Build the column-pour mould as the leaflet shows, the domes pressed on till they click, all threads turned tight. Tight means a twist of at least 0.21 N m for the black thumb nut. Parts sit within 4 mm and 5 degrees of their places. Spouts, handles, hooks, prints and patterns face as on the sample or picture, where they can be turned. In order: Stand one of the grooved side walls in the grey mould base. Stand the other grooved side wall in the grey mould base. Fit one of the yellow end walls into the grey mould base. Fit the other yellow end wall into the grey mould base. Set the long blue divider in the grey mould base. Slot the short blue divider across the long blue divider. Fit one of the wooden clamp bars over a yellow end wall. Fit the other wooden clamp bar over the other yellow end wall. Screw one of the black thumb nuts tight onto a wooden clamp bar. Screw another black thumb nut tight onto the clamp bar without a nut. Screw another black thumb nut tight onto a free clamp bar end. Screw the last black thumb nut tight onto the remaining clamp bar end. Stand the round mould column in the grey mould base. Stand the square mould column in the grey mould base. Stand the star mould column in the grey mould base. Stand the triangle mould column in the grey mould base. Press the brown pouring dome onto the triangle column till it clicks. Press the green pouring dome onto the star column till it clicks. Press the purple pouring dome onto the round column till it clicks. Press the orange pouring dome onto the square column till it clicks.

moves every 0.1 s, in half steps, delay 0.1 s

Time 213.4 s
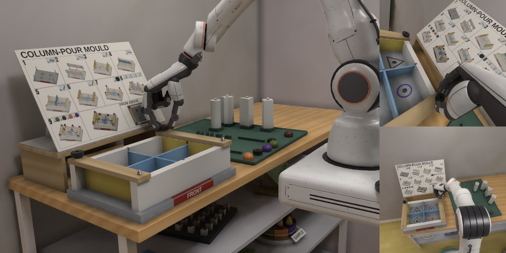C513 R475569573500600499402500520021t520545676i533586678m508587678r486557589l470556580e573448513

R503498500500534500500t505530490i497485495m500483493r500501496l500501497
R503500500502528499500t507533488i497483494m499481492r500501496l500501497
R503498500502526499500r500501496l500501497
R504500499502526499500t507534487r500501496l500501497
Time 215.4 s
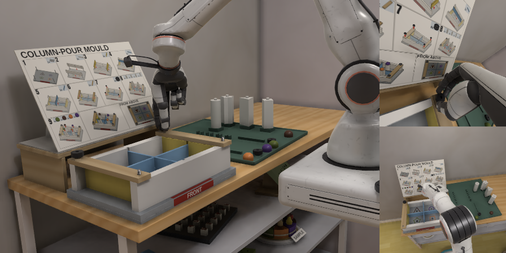C513 R474569573500600500496500600018t515547675i535584677m508588678r486561580l469559572e563450506

Rt517533487i495484494
hold
R508498501500504500500t510519495i497491497m500489496
Rt501502500i500499500m500499500
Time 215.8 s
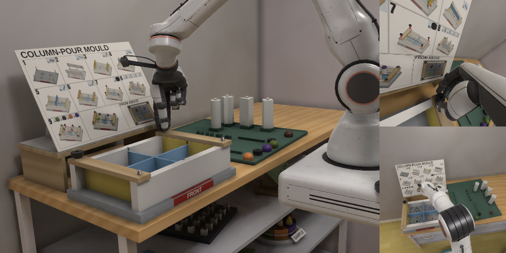C513 R474569573500600500496500600018t515547675i535584677m508587678r486561580l469559572e563450506

Rt500499500i500501500m500501500
Rt500499500i500501500m500501500
Rt500499499i500501499m500502499
Rt500498499i500501499m500503500
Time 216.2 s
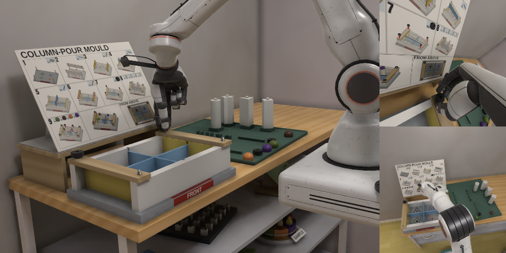C513 R475569573500600500498500600023t515544676i536588678m508589678r486561580l469559572e563450506

Rt502492500i499508500m500508500r500499502l501498503
Rt504490501i499511500m501508500r500497508l501497508
R502498499t505493502i498510501r500498506l500499506
Ri498504501r500496506l500499504
